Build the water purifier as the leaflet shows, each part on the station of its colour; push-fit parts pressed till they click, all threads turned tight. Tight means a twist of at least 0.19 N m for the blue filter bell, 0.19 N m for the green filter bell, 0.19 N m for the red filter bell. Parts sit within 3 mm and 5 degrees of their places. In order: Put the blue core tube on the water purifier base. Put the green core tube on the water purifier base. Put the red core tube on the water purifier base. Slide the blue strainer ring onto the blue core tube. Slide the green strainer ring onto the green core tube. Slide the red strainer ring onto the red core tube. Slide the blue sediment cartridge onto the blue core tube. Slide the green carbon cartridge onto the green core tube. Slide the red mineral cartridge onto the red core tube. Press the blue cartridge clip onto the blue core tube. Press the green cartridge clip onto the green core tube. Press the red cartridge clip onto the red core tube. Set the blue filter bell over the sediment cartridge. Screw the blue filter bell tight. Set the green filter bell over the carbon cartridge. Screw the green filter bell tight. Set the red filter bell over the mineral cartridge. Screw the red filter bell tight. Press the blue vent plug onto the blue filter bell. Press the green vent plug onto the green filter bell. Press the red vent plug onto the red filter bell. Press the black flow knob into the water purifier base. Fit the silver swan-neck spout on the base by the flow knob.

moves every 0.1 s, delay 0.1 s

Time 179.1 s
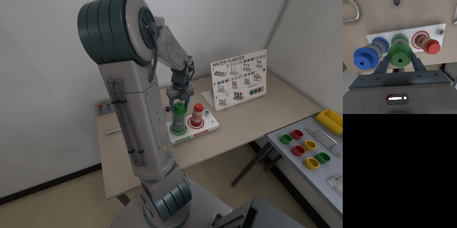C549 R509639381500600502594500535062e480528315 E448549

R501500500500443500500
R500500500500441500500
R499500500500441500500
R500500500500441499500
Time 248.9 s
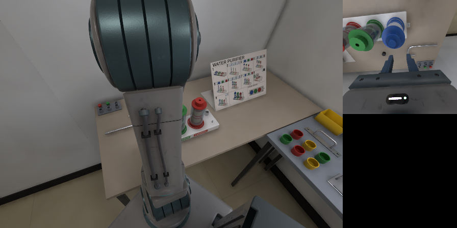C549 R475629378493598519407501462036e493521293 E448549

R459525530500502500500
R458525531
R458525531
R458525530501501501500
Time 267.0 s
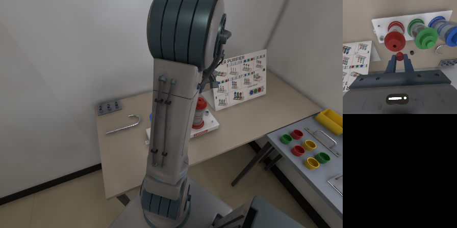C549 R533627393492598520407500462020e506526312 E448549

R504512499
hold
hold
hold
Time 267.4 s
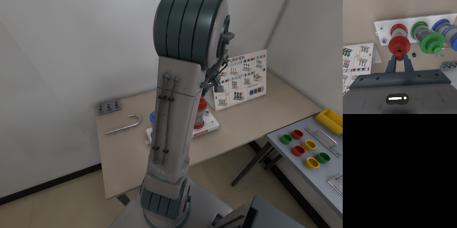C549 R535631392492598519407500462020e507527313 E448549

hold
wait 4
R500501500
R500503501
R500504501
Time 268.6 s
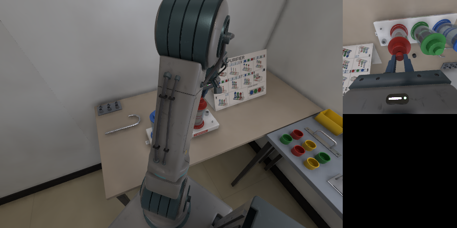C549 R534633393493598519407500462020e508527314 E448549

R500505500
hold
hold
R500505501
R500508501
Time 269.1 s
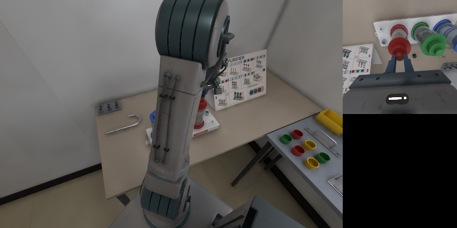C549 R535634393493598520407500462020e508527315 E448549

R500511501
R500512501
R500515501
R500516501
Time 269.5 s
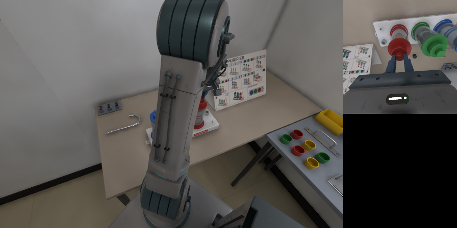C549 R535635393493598520407501463020e508528316 E448549

R500507501
R500501501
R500500501
hold
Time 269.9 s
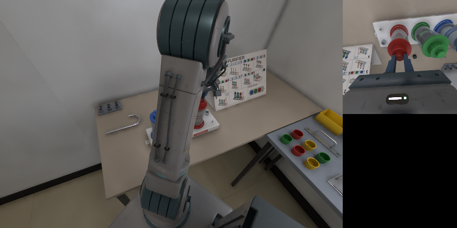C549 R535636392492598520407500463020e508528316 E448549

R500499501
hold
R500499501500500499516
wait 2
R500500499
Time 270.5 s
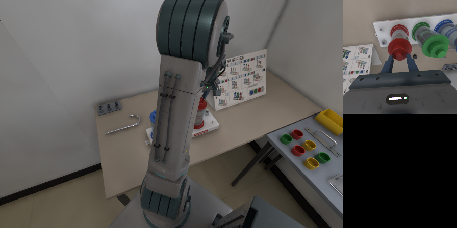C549 R535636393493598519407501462036e508528316 E448549

R500498499
R499487500
R498476502500500500510
R493476506501501500500
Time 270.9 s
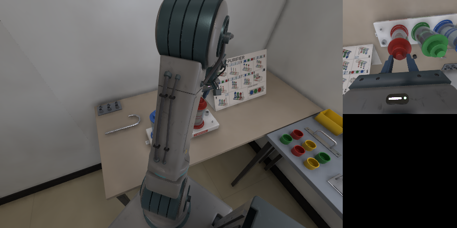C549 R534634392493598519407501463036e508527314 E448549

R487486510500502500500
R478500517500503500500
R472512523500505500500
R465520528500507500500
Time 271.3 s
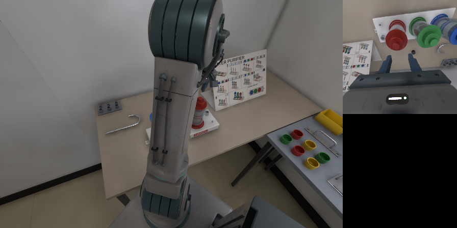C549 R530628397494598520406501465046e505527313 E448549

R462524530500508500500
R461526531500509500500
R461528531500510501500e489516532
R463532529500509501500
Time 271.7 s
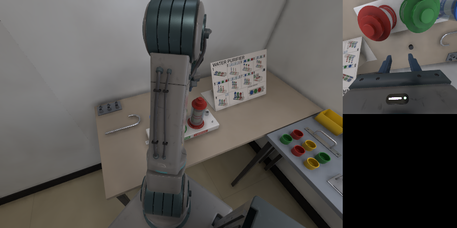C549 R515637408496598520403501475046e501531324 E448549

R466536527500509500500
R471541523501509500500
R475546520501509500500
R482550515501507500500
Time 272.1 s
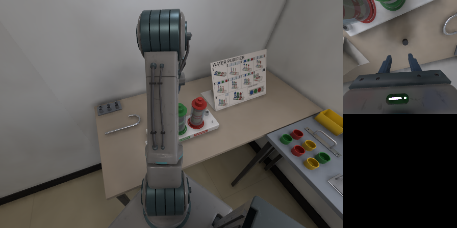C549 R501651420498598520401500489046e495540338 E448549

R487551511500505500500
R493548506
R497542502
R500532500
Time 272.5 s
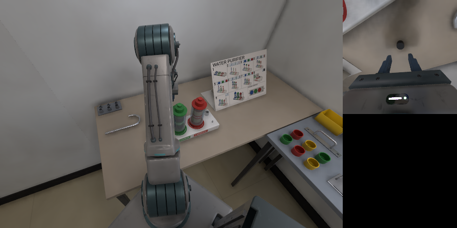C549 R495672424499598520400500496046e490551351 E448549

R500523500
R499512500
hold
hold
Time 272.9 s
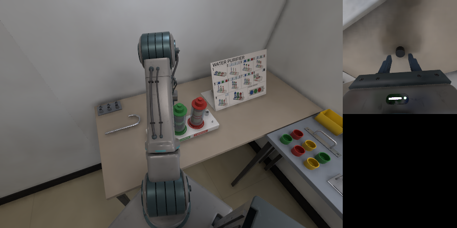C549 R494682425499598520400500496046e491557356 E448549

hold
hold
R500508502
R499515503
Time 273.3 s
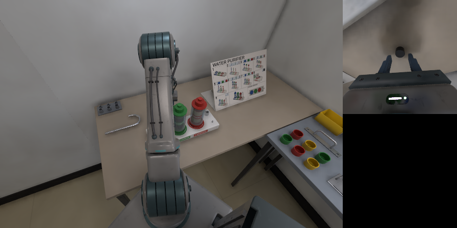C549 R494682425499598521400500496046e491557356 E448549

R499519503
R499516501
R500509500
hold
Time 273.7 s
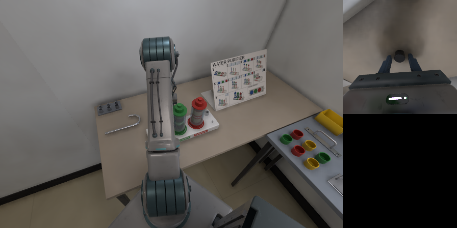C549 R494689426499598520400500496046e491562359 E448549

R500500500
R500500499500500500460
R500500500500500500460
R500500500500500500469
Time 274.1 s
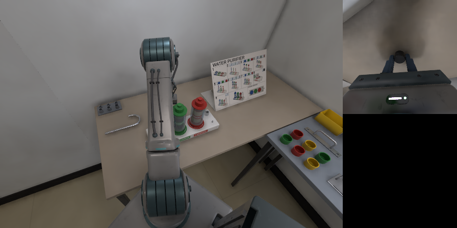C549 R494690426499598521400500496029e491562360 E448549

hold
R500497500
R501485500
R502470500
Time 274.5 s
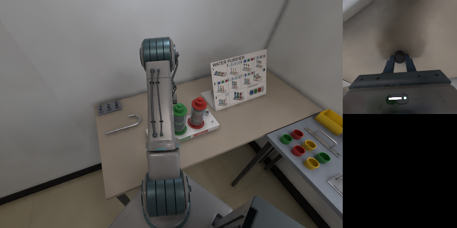C549 R494688426499598521400500496029e491561359 E448549

R506456499500499500500
R511450499500497500500
R520449499500495500500
R527453498500493500500
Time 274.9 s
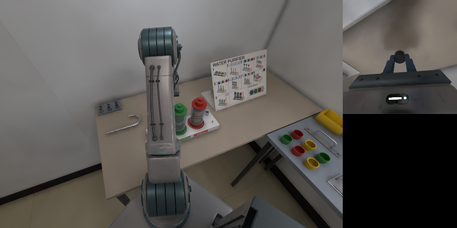C549 R497671425499598521400500493029e492553352 E448549

R535458497500491500500
R541464497500490500500
R546470495500490500500
R548475493499490500500
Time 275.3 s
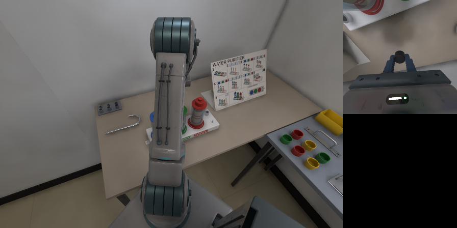C549 R512654424496598521402500481029e502544344 E448549

R548476488499490500500
R547475484500489500500
R544475478500489500500
R541475473500489500500
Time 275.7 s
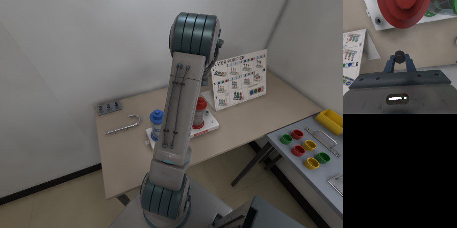C549 R532644419494598520406501466029e513540337 E448549

R538476468500490500500
R536478465500490500500
R532485465500491500500
R529495466499492500500
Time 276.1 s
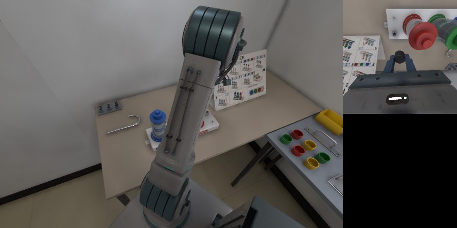C549 R549634404491598519412501452029e520534324 E448549

R524509472499493500500
R519523477499493500500
R513538484500493500500
R508548490500493500500
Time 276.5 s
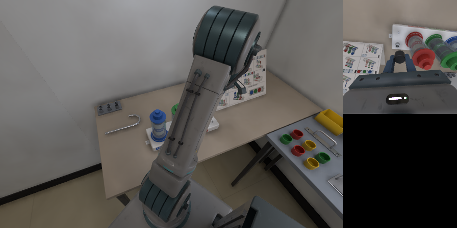C549 R556640395489598517417500444029e524534321 E448549

R504554495
R502554498500498500500
R500548499
R500540500
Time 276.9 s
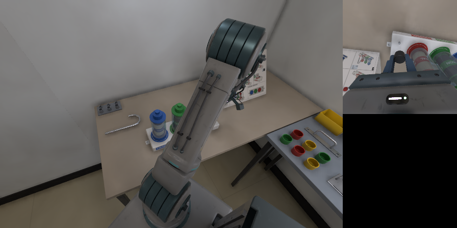C549 R558664392488598516420500439029e534543330 E448549

R500531500
R499523500
R499512500
hold
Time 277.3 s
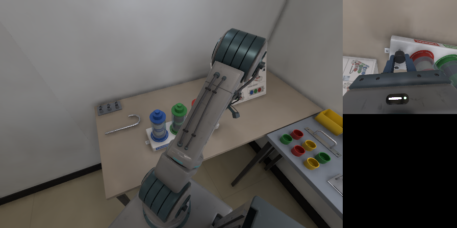C549 R558674393488598517420500440029e537548333 E448549

R500500500
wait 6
R500502499
R501504499
R501505499
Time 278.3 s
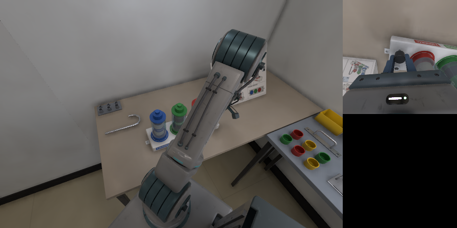C549 R558674393488598517420501440029e538549334 E448549

R500505500501500500500
R500505500
R500505500
R500504500
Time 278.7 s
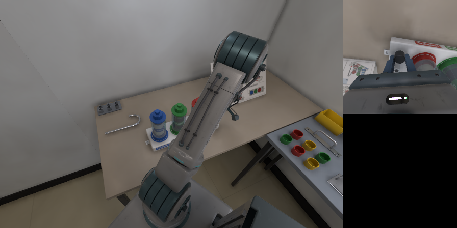C549 R558676392488598517420501440029e539550334 E448549

R499504500
hold
hold
hold
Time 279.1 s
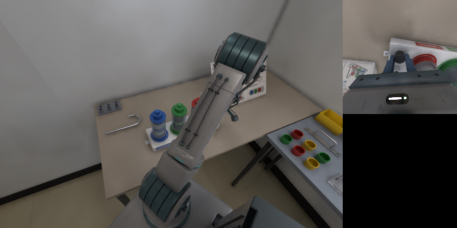C549 R558678392488598517420501440029e540551335 E448549

R500504500
R500508500
R500512500
R500513500
